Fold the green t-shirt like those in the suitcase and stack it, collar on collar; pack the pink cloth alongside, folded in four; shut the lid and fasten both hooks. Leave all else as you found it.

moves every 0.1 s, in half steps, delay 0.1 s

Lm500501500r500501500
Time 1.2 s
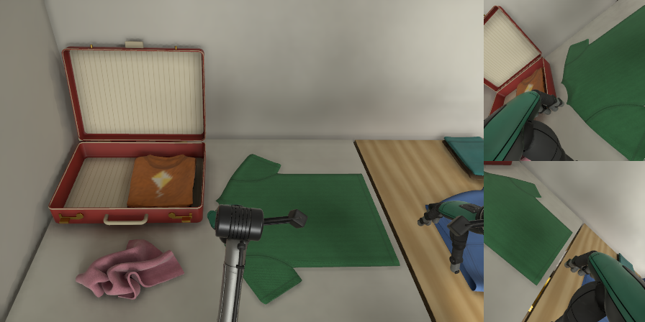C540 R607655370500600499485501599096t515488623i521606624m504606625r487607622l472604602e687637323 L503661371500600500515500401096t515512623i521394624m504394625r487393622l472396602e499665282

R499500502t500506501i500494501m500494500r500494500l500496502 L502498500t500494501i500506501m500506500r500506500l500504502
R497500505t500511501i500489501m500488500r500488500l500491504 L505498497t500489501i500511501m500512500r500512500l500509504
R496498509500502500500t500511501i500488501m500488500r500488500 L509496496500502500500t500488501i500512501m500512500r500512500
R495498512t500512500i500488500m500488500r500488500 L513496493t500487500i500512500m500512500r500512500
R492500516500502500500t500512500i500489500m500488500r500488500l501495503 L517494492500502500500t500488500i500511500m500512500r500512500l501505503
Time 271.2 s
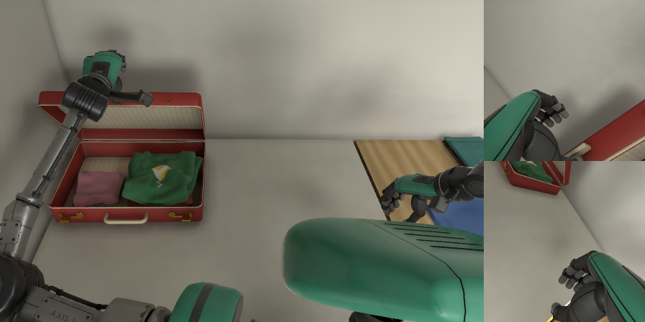C540 R594660393500600500441500581030t515524624i521569625m504570625r487570622l472572609e660642314 L432612449490573568500568427061t516496623i521421626m504421625r487421622l472419609e415628323

L501518471500504498500t501494501
L499518471t500492501
L499518469t500492501
L501520471500502500500t500492500
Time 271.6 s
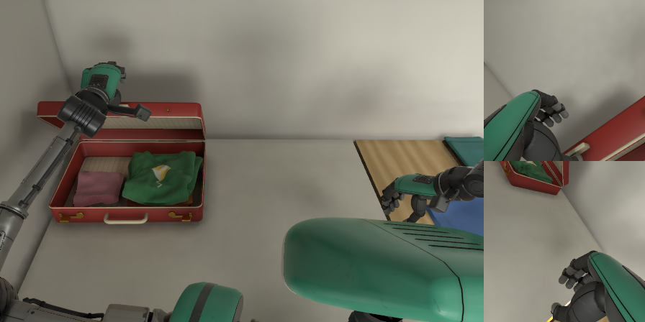C540 R594660393500600500441500581030t515524624i521569625m504570625r487570622l472572609e660642314 L432616442492573568499568426057t516493624i521421626m504421625r487421622l472418609e415620312

L501522471500504500500t500494500
L501526471t500495500
L501528471498502500500t499496500
L502528473498502500500
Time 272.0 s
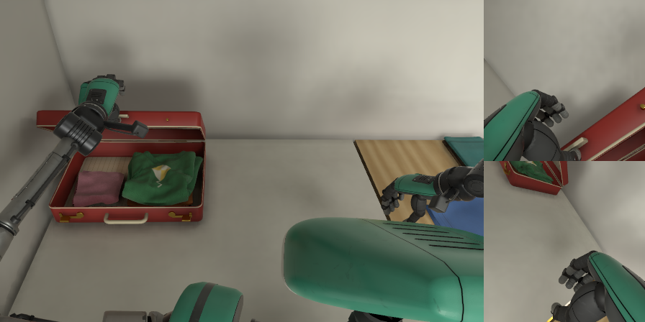C540 R594660393500600500441500581030t515524624i521569625m504570625r487570622l472572609e660642314 L432621436493573568498568427050t516486624i521421626m504421625r487421622l472418609e416616304

L502530473
L502532473498502500500
L500532473498504500500
L500534475t500499500
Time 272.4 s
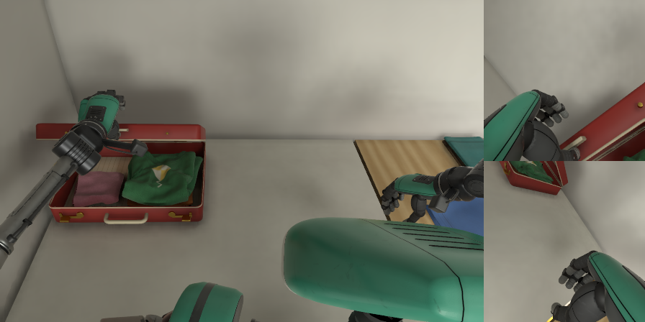C540 R594660393500600500441500581030t515524624i521569625m504570625r487570622l472572609e660642314 L433627430494574567497567426049t515484624i521421626m504421625r487421622l472418609e416616297

L501534477500502498500
L501534477
L501534479500502500500t499500500
L502532481498504500500t499500500
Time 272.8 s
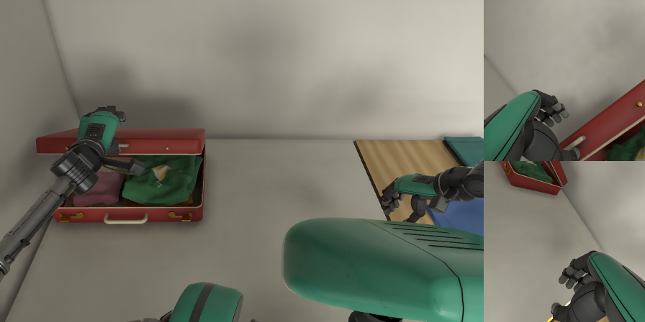C540 R594660393500600500441500581030t515524624i521569625m504570625r487570622l472572609e660642314 L433635425496574567496567426049t515485624i521421626m504421625r487421622l472418609e417618291

L501526485
L500522490
L500518492
L501514494t500499500
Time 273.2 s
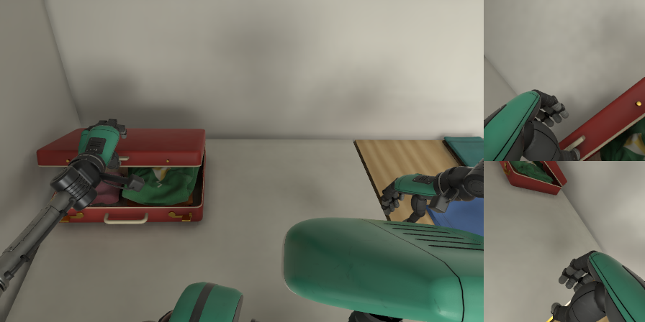C540 R594660393500600500441500581030t515524624i521569625m504570625r487570622l472572609e660642314 L433640421497574567494567426050t515486624i521421626m504421625r487421622l472418609e417620288

hold
hold
hold
L500504498
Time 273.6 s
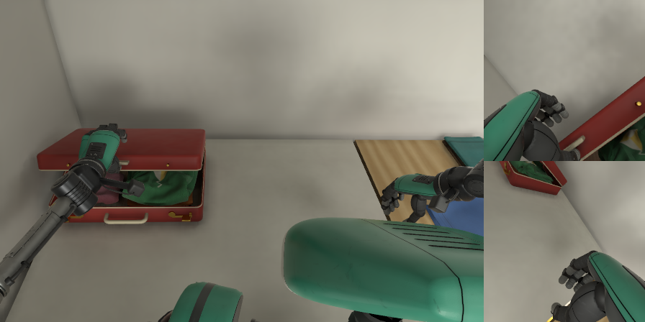C540 R594660393500600500441500581030t515524624i521569625m504570625r487570622l472572609e660642314 L433642421497574567494567426050t515486624i521421626m504421625r487421622l472418609e417621287

L499508496500502500500
L501514494
L500518492
L500522490
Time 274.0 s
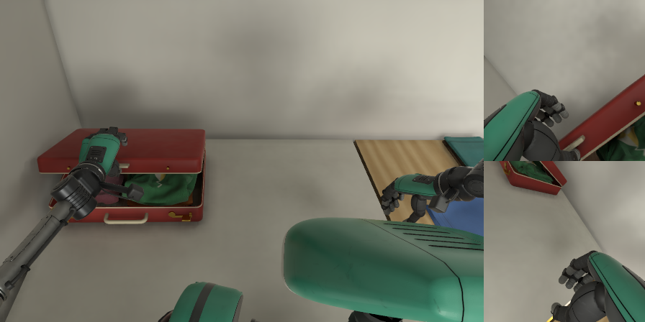C540 R594660393500600500441500581030t515524624i521569625m504570625r487570622l472572609e660642314 L433645420497574567493567426050t515486624i521421626m504421625r487421622l472418609e417622286

L499528488500502500500
L502530489t500498501
L502530489500502500500
L500530492
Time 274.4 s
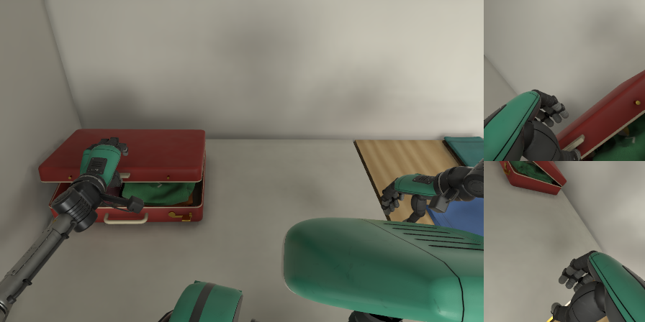C540 R594660393500600500441500581030t515524624i521569625m504570625r487570622l472572609e660642314 L434650417498574567493567426051t515487625i521421626m504421625r487421622l472418609e417627284

L500530492
L500530492500502500500t500497499
L501532494
L501532494
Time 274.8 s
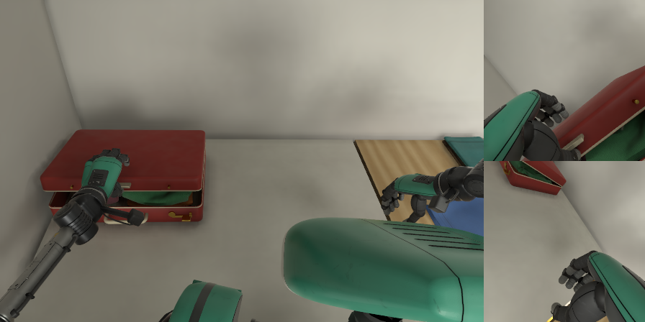C540 R594660393500600500441500581030t515524624i521569625m504570625r487570622l472572609e660642314 L434657415499574567492567426050t515486625i521421626m504421625r487421622l472418609e417632282

L501530494500502500500
L501530496
L499530496
L499532496500502500500
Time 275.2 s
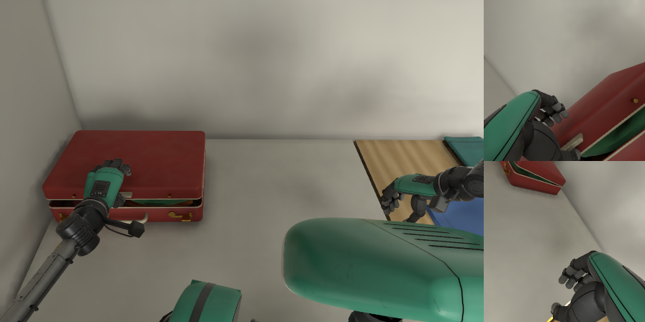C540 R594660393500600500441500581030t515524624i521569625m504570625r487570622l472572609e660642314 L434664414499574567491567426050t515486624i521421626m504421625r487421622l472418609e417637281

L501532496
L501528498502502500500
L500522498t500497500
L500516498
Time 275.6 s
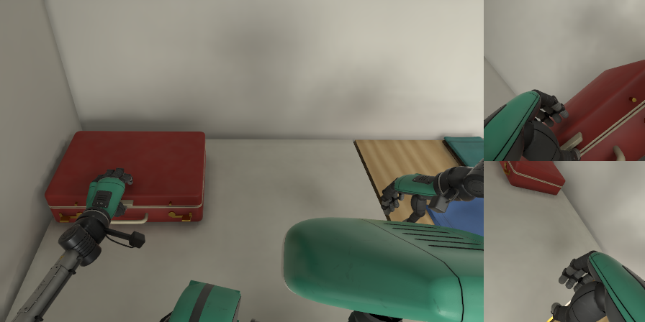C540 R594660393500600500441500581030t515524624i521569625m504570625r487570622l472572609e660642314 L434670413501573568490568427049t515485624i521421626m504421625r487421622l472418609e418643280

L500512498t500501500
hold
L500504500500500500500
Li500502500
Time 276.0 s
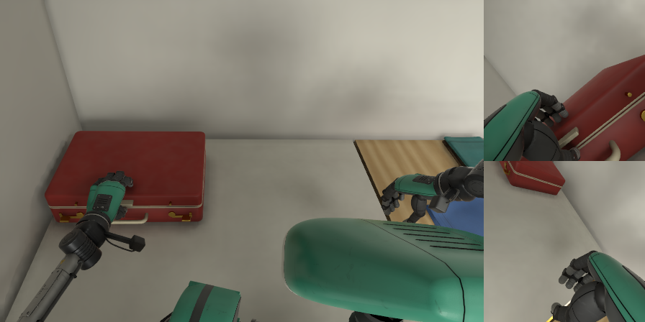C540 R594660392500600500441500581030t515524624i521569625m504570625r487570622l472572609e660642314 L434672413500573568490568427050t515485624i521419626m504420625r487421622l472418609e418645280

hold
L500502500
L501498496m500502500
L500492490i500503499
L500488484
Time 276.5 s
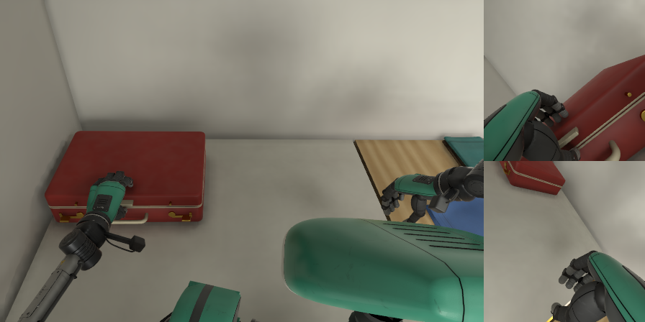C540 R594661393500600500441500581030t515524624i521569625m504570625r487570622l472572609e660642314 L434672413500573569490568428050t515485624i521419626m504420625r487421622l472418609e418645279

L501486479m500500501
L501486477i500499500m500499500
L501488477i500498501
L501494477
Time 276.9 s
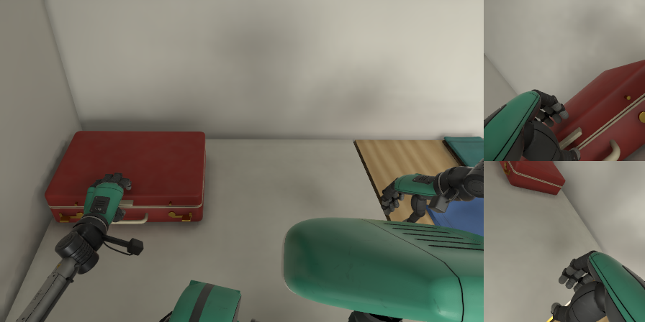C540 R594660393500600500441500581030t515524624i521569625m504570625r487570622l472572609e660642314 L434669409501573568490568427048t515485624i521422625m504421626r487421622l472418609e420642275

L502496481
L500498490
hold
L500500500
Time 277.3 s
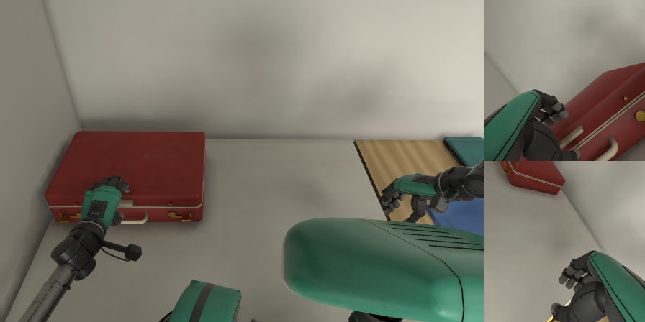C540 R594660392500600500441500581030t515524624i521569625m504570625r487570622l472572609e660642314 L434668405500573568490568427050t515485624i521420626m504420625r487421622l472418609e422640271

hold
R500498500 L500498498
R500488498e496500501 L500488498e500494498
R499472496502500500500e492496500 L500474498502500500500e495484497
R499458496e487484499 L500458498e491472496
